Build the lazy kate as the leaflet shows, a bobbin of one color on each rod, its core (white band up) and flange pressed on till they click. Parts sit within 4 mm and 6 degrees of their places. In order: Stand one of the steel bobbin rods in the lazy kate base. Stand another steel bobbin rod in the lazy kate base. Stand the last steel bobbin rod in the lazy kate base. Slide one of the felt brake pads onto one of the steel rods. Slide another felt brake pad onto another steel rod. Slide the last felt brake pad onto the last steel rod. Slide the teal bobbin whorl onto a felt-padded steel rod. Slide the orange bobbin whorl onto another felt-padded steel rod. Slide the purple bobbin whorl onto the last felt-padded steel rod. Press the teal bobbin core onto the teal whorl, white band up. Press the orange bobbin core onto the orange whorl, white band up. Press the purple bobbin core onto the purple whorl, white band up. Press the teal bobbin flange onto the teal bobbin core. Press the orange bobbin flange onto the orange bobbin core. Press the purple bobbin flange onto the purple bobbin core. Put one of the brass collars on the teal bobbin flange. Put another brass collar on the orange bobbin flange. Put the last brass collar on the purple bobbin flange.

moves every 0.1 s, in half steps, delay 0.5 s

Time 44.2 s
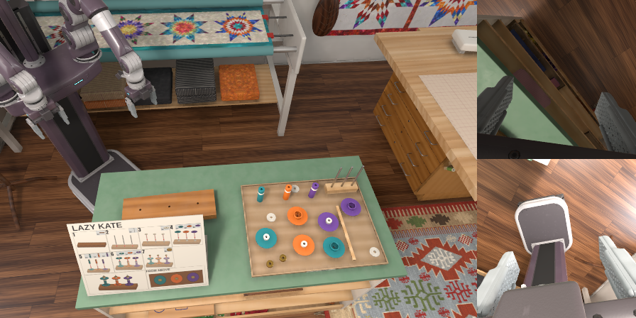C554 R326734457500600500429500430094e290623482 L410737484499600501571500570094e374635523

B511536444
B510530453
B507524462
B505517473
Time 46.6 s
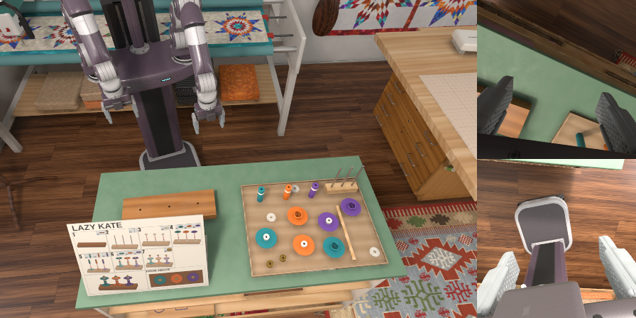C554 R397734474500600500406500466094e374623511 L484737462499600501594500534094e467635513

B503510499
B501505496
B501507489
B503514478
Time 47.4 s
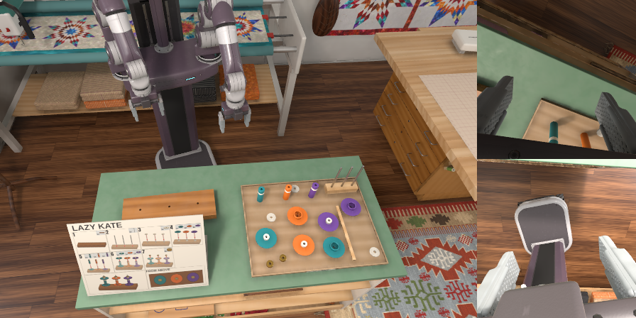C554 R415734476500600500405500468094e395623514 L502737462500600501595500531094e488635513

B512543432
B514547426
B515549422
B516550419
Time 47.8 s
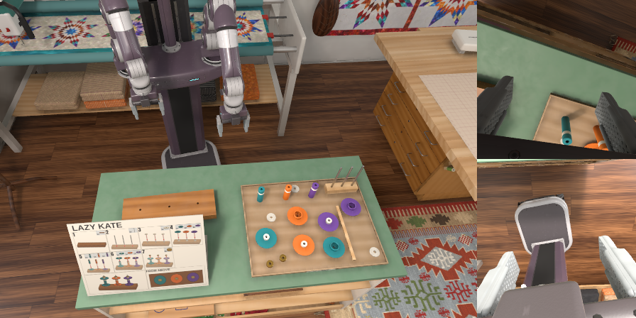C554 R417734478500600500402500482094e401623518 L501737452500600501598500517094e493635506

B516551418
B516551418
B515550420
B514548424
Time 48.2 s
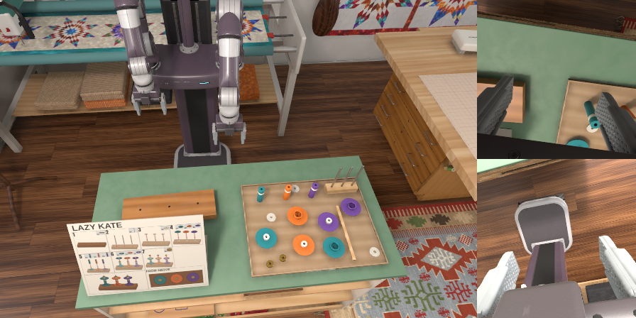C554 R419734482500600500400500501094e412623524 L497737440500600501600500498094e500635493

B513544430
B512540436
B510536444
B508530452
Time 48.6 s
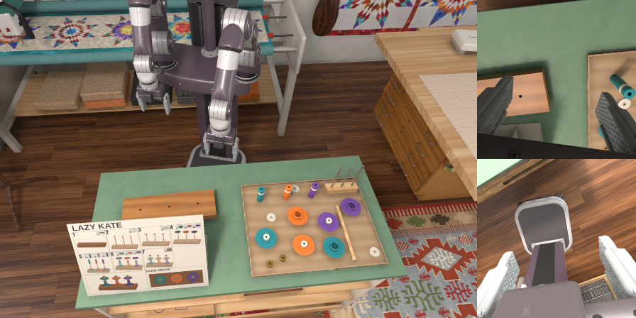C554 R423734484500600500403500525094e426623528 L488737426500600501597500475094e503635476

B506524462
B505517473
B503510484
hold
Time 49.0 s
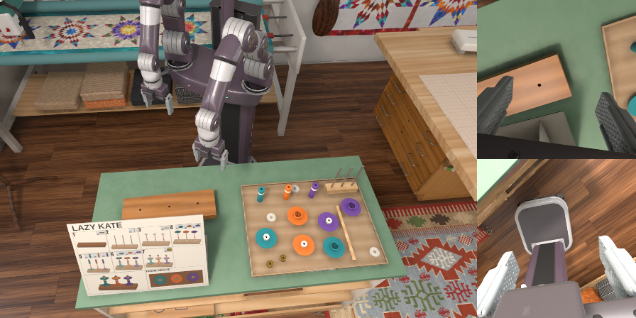C554 R426734486500600500410500543094e437623528 L479737416501600501590500457094e504635463

hold
hold
hold
hold
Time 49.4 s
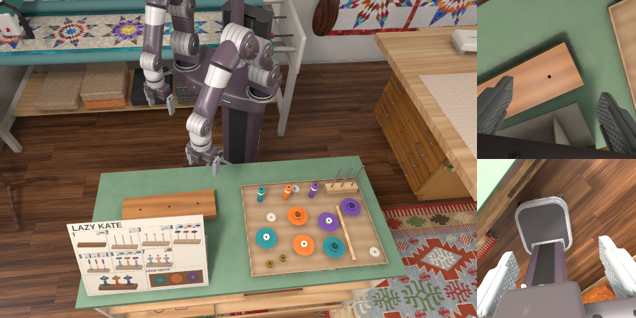C554 R428734487500600500414500551094e442623528 L475737412500600501586500449094e503635457

R491498504500506500500 L535502490498504493497
R479496511500510500500 L568504482496508484493
R469496515500514500500 L592504478495512480500
R466496518500516500500 L606504480493514478495
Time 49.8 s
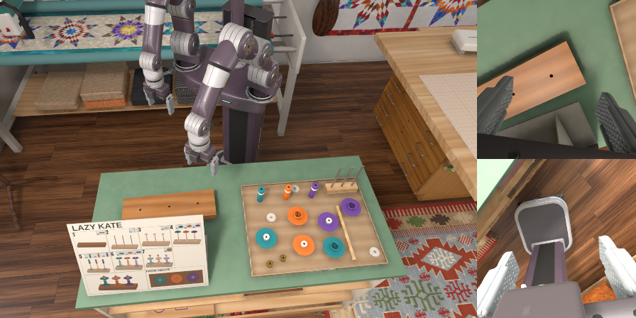C554 R427734487500600500414500551094e442623528 L474737412501600501586500449094e503635457

R462496521500520502500 L619502479492516473500
R459496523500522502500 L627498479495518470495
R456496528500522502500 L634496483496520468500
R455496532502524500500 L639494488498522467494
